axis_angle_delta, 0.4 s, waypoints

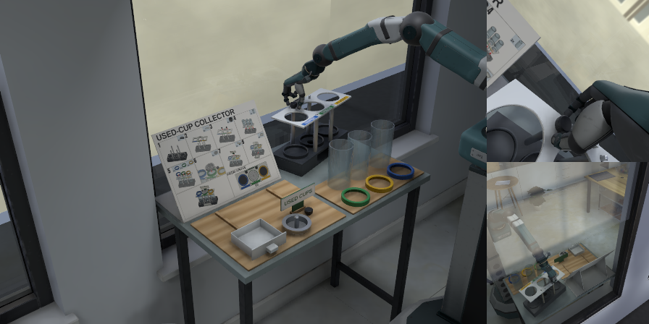R 134 -744 221, 0 0 -100, 8 -100 0, 20, tips 15 22 124, 15 72 125, 7 44 74. Base. Camera 1557 540 1077, -58 -64 -50, -73 68 -3

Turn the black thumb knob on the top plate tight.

position: 0.0 0.0 0.4; rotation: -0.80 0.50 -0.34 0.1; index: 0.0 0.0 0.0; middle: 0.0 0.0 0.0
base: 0.0 0.0 0.0
